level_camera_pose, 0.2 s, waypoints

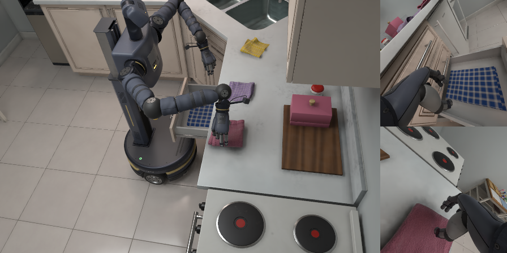R 25 1231 936, 0 100 3, -19 3 -98, 49, tips 15 15 124, 23 79 125, 6 79 125, -10 40 66, -22 39 60. L -46 1447 1655, 2 100 -5, -39 5 92, 41, tips 15 -19 124, 24 -75 126, 6 -75 125, -10 -40 66, -22 -39 60. Base. Camera 2196, -9 77 64, 99 11 0
R506808484500600503481503402049t500500500i500500500m500500500r500500500l500500500 L489862664502600495461505592041t500500500i500500500m500500500r500500500l500500500 B500500500

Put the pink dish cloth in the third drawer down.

R506811484500600504482504402050r500500499l501500500 L489862664502600495461506592041
